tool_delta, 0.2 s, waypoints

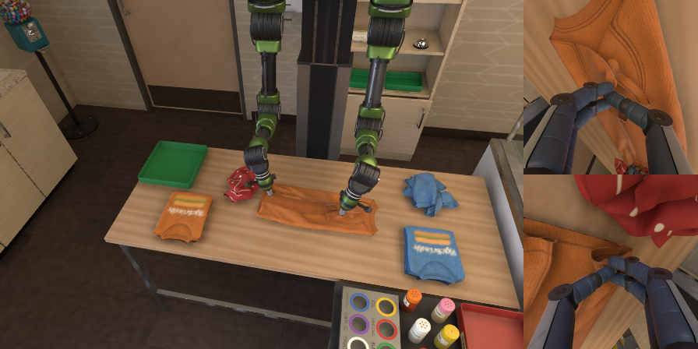R -37 1152 999, 9 90 42, -28 -38 88, 0, tips 0 -4 141, 12 6 144, -12 5 143. L 272 1112 845, 8 92 38, -66 33 -67, 0, tips 0 3 140, 12 -5 144, -12 -6 144. Base. Camera 1190, -4 73 68, 100 6 0

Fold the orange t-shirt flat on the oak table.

R504492504496497500501t500520488i500482491m500483491 L511520513502498500500t500481488i500518490m500518491 B500500500
